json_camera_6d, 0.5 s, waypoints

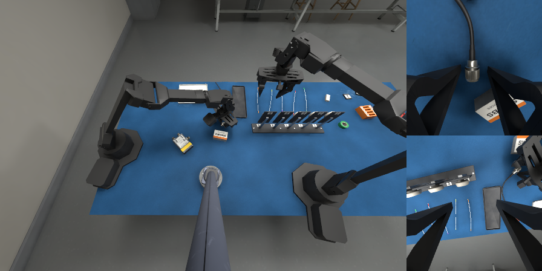R 273 -171 563, 2 44 90, -99 -12 8, 66. L 108 -60 734, 5 47 88, 56 71 -42, 40. Camera 647, 0 -44 -90
{"right": {"position": [0.273, -0.171, 0.563], "rotation": [-0.147, 0.889, -0.433, -0.989, -0.124, 0.082], "gripper": 0.066}, "left": {"position": [0.108, -0.060, 0.734], "rotation": [0.824, -0.519, 0.228, 0.564, 0.713, -0.417], "gripper": 0.040}}

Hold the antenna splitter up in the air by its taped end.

{"right": {"position": [0.273, -0.171, 0.563], "rotation": [-0.148, 0.889, -0.433, -0.989, -0.124, 0.084], "gripper": 0.066}, "left": {"position": [0.107, -0.062, 0.731], "rotation": [0.823, -0.516, 0.238, 0.567, 0.713, -0.412], "gripper": 0.060}}
